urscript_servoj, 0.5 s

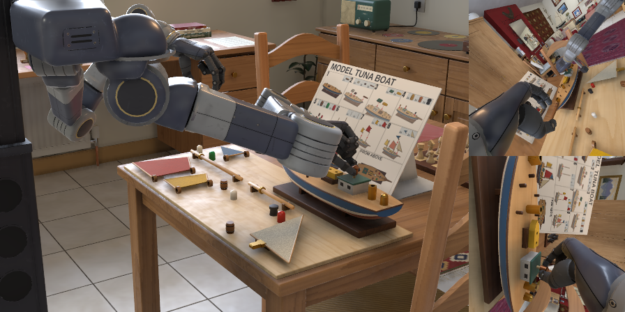R joints 26 70 -94 89 11 -80 25, 614 -144 133, 38 -67 -64, 87 50 0, 1, tips 16 35 125, 16 58 126, 6 44 67, -10 42 59, -22 40 53. L joints 63 49 -41 110 83 -90 -25, 453 218 264, 22 -26 -94, -60 72 -34, 30, tips 15 -24 124, 24 -70 125, 7 -70 126, -10 -40 66, -21 -39 59. Torso joints 522. Base. Camera -359 -1230 651, 50 81 -32, 85 -52 -1
servoj([0.4460, 1.2267, -1.6332, 1.5471, 0.1920, -1.3884, 0.4349]) # right
rq_move(251) # right
set_thumb([0.016, 0.035, 0.125]) # right
set_index([0.016, 0.058, 0.126]) # right
set_middle([0.006, 0.044, 0.067]) # right
set_ring([-0.010, 0.042, 0.059]) # right
set_little([-0.022, 0.040, 0.053]) # right
servoj([1.0938, 0.8573, -0.7215, 1.9243, 1.4508, -1.5718, -0.4388]) # left
rq_move(174) # left
set_thumb([0.015, -0.024, 0.124]) # left
set_index([0.024, -0.070, 0.125]) # left
set_middle([0.007, -0.070, 0.126]) # left
set_ring([-0.010, -0.040, 0.066]) # left
set_little([-0.021, -0.039, 0.059]) # left
set_torso([0.522])
set_base([0.000, 0.000, 0.0000])

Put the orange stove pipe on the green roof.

servoj([0.4465, 1.2180, -1.6397, 1.5439, 0.1834, -1.3829, 0.4401]) # right
rq_move(255) # right
set_thumb([0.017, 0.042, 0.123]) # right
set_index([0.017, 0.052, 0.123]) # right
set_ring([-0.010, 0.041, 0.060]) # right
set_little([-0.021, 0.040, 0.054]) # right
set_thumb([0.015, -0.025, 0.124]) # left
set_middle([0.006, -0.070, 0.126]) # left
set_base([0.000, 0.000, -0.0003])
